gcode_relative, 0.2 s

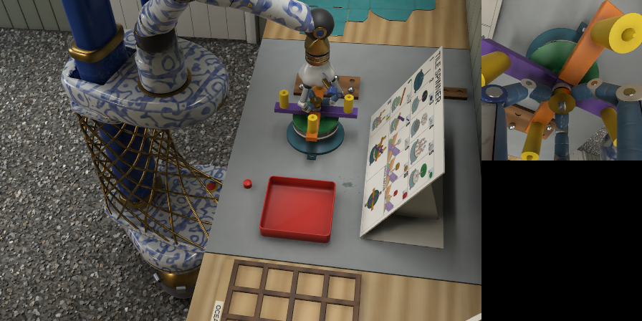R 528 28 112, 0 -1 -100, -96 -29 0, 27, tips 0 -22 131, 19 10 132, -18 10 132. Base. Camera 983 -1106 1228, -36 58 -73, 89 46 -7

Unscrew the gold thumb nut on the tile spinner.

G91 G1 X-0.8 Y0.2 Z0.3 A0.4 B-0.1 C-6.5 S29.3
M100 (thumb) 0.0 -1.5 0.2
M100 (index) 2.2 0.1 0.1
M100 (middle) -2.5 1.4 0.4
